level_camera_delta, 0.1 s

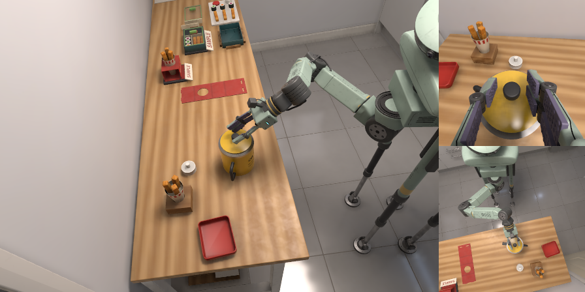R -38 793 653, -80 58 -14, -17 0 99, 46. Base. Camera 976, -10 79 60, 99 12 0

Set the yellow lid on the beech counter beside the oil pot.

R500505500500500500500 B500500500
